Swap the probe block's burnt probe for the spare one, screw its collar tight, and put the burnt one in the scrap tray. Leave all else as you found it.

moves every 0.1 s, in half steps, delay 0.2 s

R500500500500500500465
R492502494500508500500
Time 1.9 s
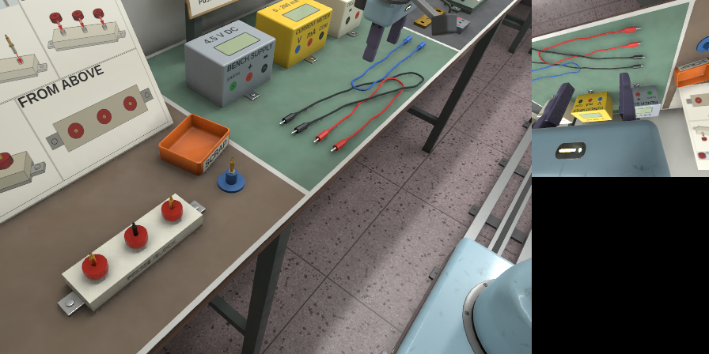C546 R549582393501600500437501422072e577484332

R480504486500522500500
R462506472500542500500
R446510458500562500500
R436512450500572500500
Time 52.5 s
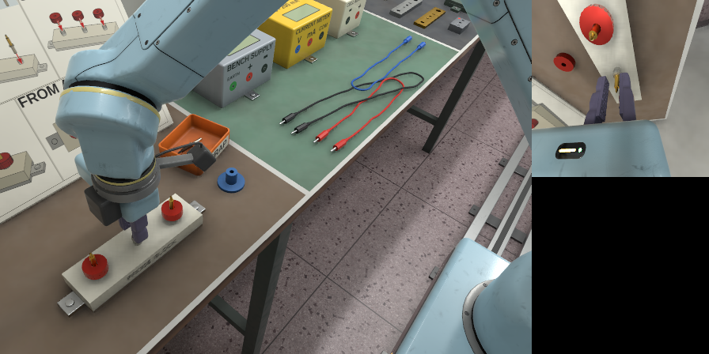C546 R471612326500600500574500433017e532507333

R476450534500506500500
R460474556500510500500
R458514560500512498500
R466544550500512500500
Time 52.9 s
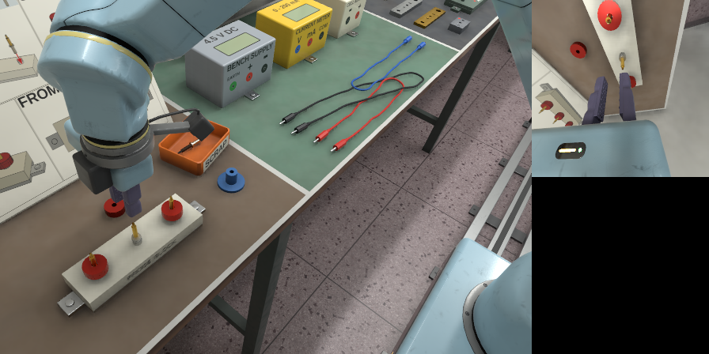C546 R468600329499600500573501431023e536503333

R478562532500508500500
R490562516
R496548504
R500532502
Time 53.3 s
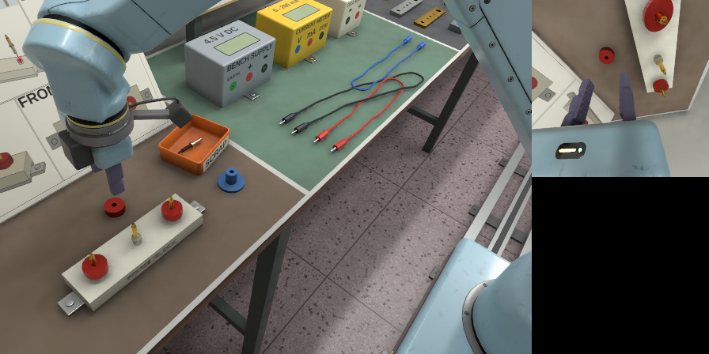C546 R461608340500600500567500426040e529512338

R500514500
hold
hold
hold
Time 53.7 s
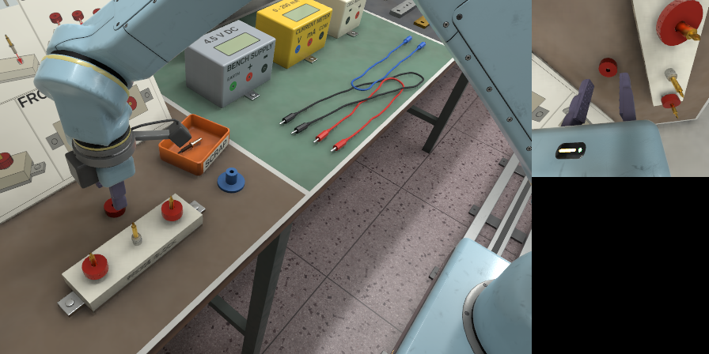C546 R461615341500600500567500426040e526516339

hold
R500510500
R500524500
R500534502
R498532502
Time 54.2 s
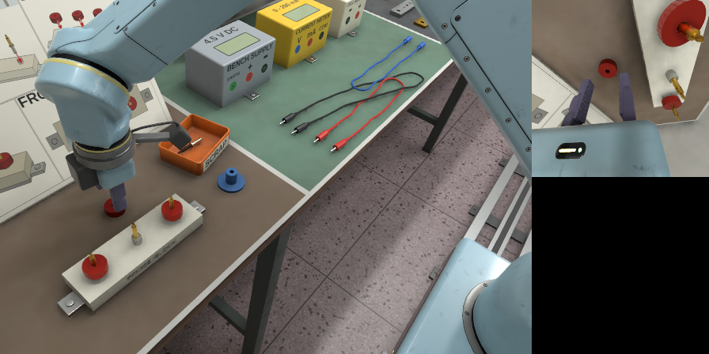C546 R461617340500600500567500426040e526516339

R496524504
R494512508
hold
hold
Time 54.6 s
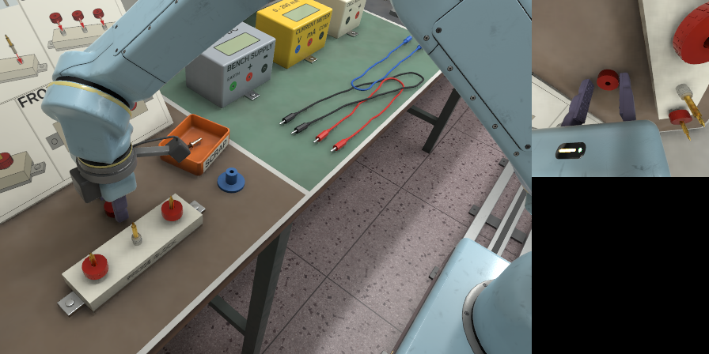C546 R460623341500600500567500426040e523520340

hold
R500500500500500500469
hold
hold
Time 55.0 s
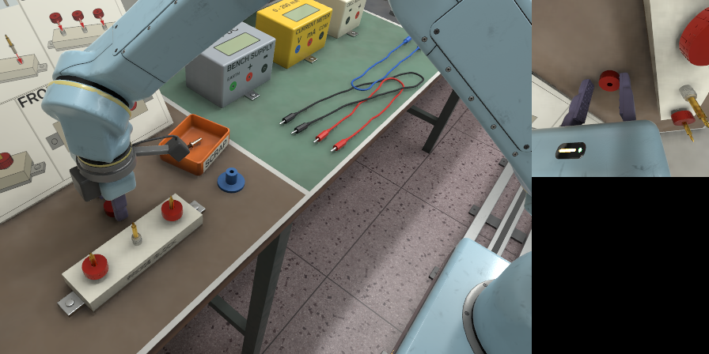C546 R460623342500600500567500426037e523520341

hold
hold
hold
hold
